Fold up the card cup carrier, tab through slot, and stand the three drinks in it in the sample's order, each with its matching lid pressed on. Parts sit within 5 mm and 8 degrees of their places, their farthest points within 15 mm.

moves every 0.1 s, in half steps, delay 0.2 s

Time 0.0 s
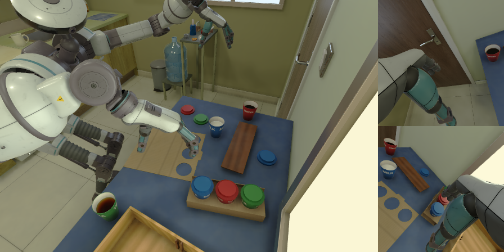C542 R480607344499600500600501498119t521486652i530630654m506630655e351575301 L530596503500600499400500502119t522514652i530370654m506370654e449594590

hold
Rt509505502i500504498m500501500
Rt546532501i502518492m500511498
Rt571569484i504529484m500528494
Rt563599459i506535476m500542485
Rt515607442i506530475m501544475
Rt480578454i504521480m501530478
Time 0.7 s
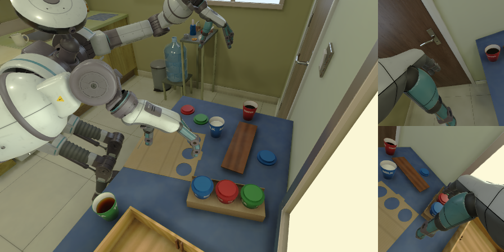C542 R480607344499600500600501498099t582532647i533651643m506650651e351575301 L530596503500600499400500502119t522514652i530370654m506370654e449594590

hold
Rm500506495
Rt493504498i501504495m500502498
Rt498501500e497486503
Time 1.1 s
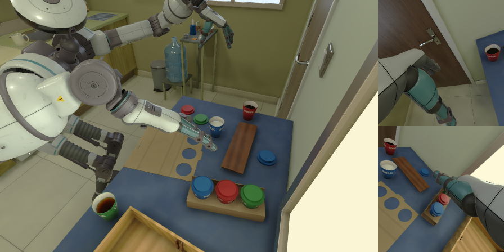C542 R480607344499600500600501498035t577625593i537673625m506688627e351575301 L530596503500600499400500502119t522514652i530370654m506370654e449594590

Rt499500500e490464509
Rt499501500i500503496m500499500e484442516
Ri500503496m500499500e483436518
Rm500499500e484432522
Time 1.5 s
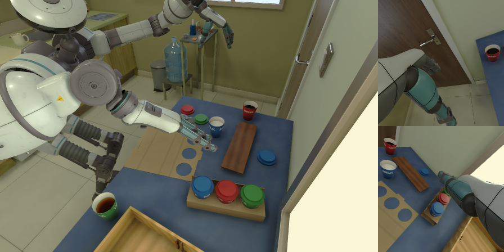C542 R480607344499600500600501498033t573627593i538675623m506686631e349568302 L530596503500600499400500502119t522514652i530370654m506370654e449594590

Rt501500500m500506492e485432526
Rt500500499e486430530
R500498500e487428531
Rt497501500e491442526
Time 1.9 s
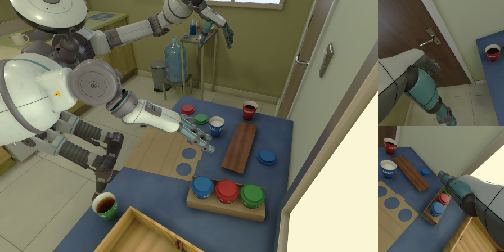C542 R480607344499600500600501498031t574627592i537674624m506683633e346554308 L530596503500600499400500502119t522514652i530370654m506370654e449594590

Rt493503501i500503496
Rt497501500m500499500
Rm500504495
hold
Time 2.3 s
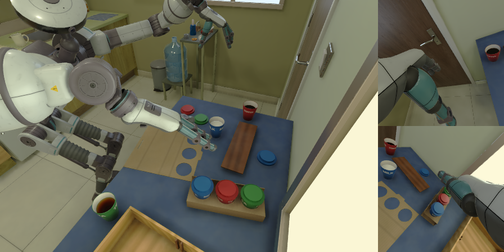C542 R480607345499600500600501498031t571629592i537674624m506686631e345546311 L530596503500600499400500502119t522514652i530370654m506370654e449594590

hold
Rt501500500
Rm500499500 Li499500500m500510500
Li496500500m500537493
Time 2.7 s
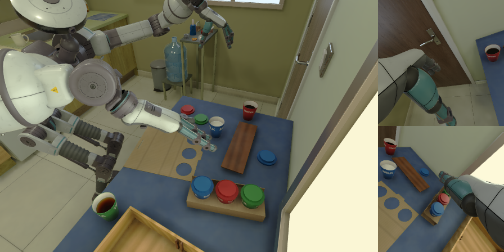C542 R480607344499600500600501498032t572628591i537674624m506686630e345546311 L530596503500600499400500502119t522514652i530370654m506370654e449594590

Rm500499500 Li493500499m501564468
Rm500507492 Li493500499m502561450
Lm503536449
hold
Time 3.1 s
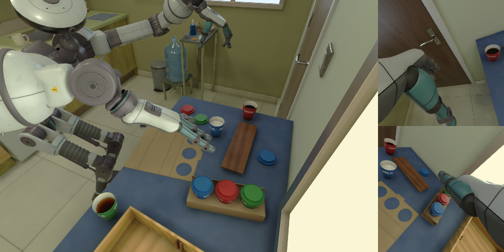C542 R480607344499600500600501498029t573628592i537674624m506681635e345546311 L530596503500600499400500502096t522514652i525371653m506424635e449594590

Lm501502488
Rm500500499 Lm500500496
Lm500500498
Rm500499500
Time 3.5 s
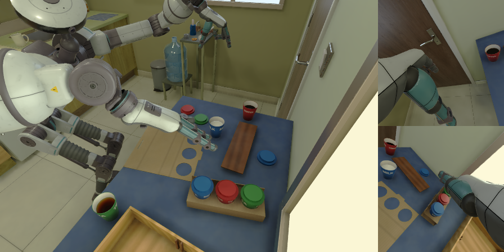C542 R480607344499600500600501498032t573628592i537674624m506687629e345546311 L530596503500600499400500502085t522514652i522371653m509445595e449594590

Rm500505493
hold
hold
R495510497500490500500 L481510479499502498500t500498501i500509502
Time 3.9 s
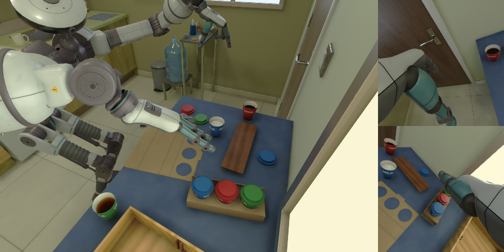C542 R480607344499600500600501498030t573628592i537674624m506684633e345546311 L530596503500600499400500502085t522514652i522371653m509446593e449594590

R487520493498480501500 L461520458500502494500t500495501i500512502
R480530490498472501500m500499500 L443528434499504492500t500492501i500514501
R476532489497466499500m500504495 L435530422499506490500t500489501i500512500
R474536491497464499500e483572474 L430536417499506490500t500488501i500511500e512516484
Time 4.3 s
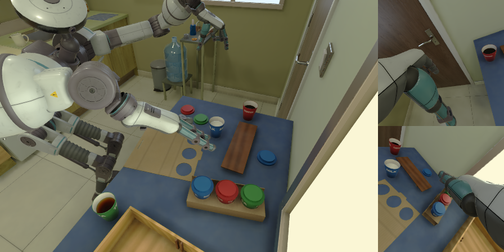C542 R479610344499600499600501508031t573628592i537674624m506686631e343554307 L525598498503600499400503503078t522511652i522381655m509446593e450596589

R474538491496462501500e485562480 L428538418499506490500i500510498e514514479
R474538491496462501500 L428536418497506490500t499495499i500510493e518516471
R476536491498462501500m500499500 L428538418498506492500t499494499i501510487e522516464
R476536491498464501500 L430538417499506492500t500492500i503509484e525514454
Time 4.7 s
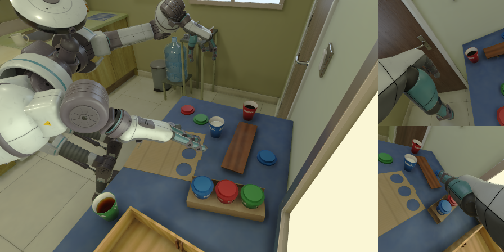C542 R473617342500600497594501534032t573628592i537674624m506686630e340568302 L511605480511599498401511507057t522498654i522396653m509446593e452600585

R474538489496464501500m500504494 L430536417499506490500t500492498i501504492e526512450
R474538489496462501500 L427536416499506490500t501490492i501503494e528510443
R474536491496462501500 L428536418497506490500t502489485e528512437
R474536491497462503500 L428538418497506490500t502489482e528506435
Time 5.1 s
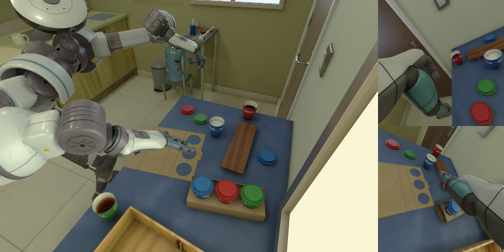C542 R468625340502600495582501558030t573628592i537674624m506684633e338575301 L496613463518598497402518511042t521489653i524406638m509446593e458602575

R474538491499462503500m500499500 L430538417499506490500t501489495i501505498m500500499e526478431
R474538489498464501500m500504495 L427538416499506490500t499503504i500500499m499500500e524448430
R474538489496464501500 L427536416499506490500t501501497i500499500m500500501e523446421
R474538489496462501500 L428536418499506490500t501501493m500500501e522444416
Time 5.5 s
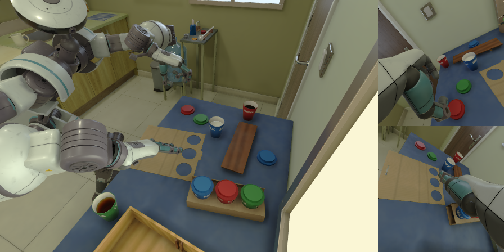C542 R463632339503600495562502578030t573628592i537674624m506683633e337578300 L482621446525597495405526514026t524475638i525410635m508446592e463599561

R474544491496462501500 L428538418499506492500e517424407
R476556491498466501500m500499500 L430536417498506492500e509416394
R476570491498468501500 L428538418497506490500e505424383
R478580490498474501500m500499500e508520498 L428542418499506490500e503450375
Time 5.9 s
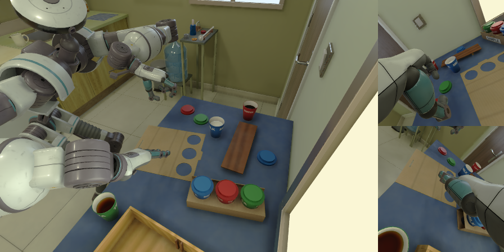C542 R458641336505600493539504592032t573628592i537674624m506686630e338580300 L467628428532594493407533518029t524476634i525408635m508446593e467584541

R483586493498480501500m500507492e510516497 L431546421499506492500e493454370
R492576494498488501500e510506497 L436550424498506492500e490472375
R494574500 L439564433498504494500e497538385
R500558500 L450570442498504494500e506612408
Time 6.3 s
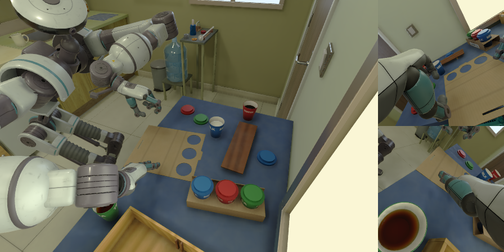C542 R454657335507600493523505597031t573628592i537674624m506684633e340584299 L453637411539592490411540521029t524476633i525408635m508446593e466574515

R500550500m500501498 L463572455e507650435
R501542502i501502497 L479574473499502498500e504654467
Ri501501498m501499501 L494568487e499634492
Ri502500499m501498502 L501560496e495612504
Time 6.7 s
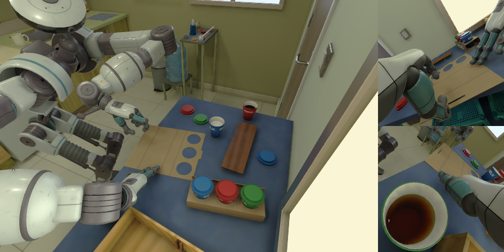C542 R453666334509600500522498598037t573628592i536678620m506692623e340585299 L443651400542590489413543523029t524476633i525408635m508446593e467600500

Ri501500499 L502548499e492586507
Ri501496502m500497502 L502530499e496550508
Ri501500498
Ri501497500m500497502
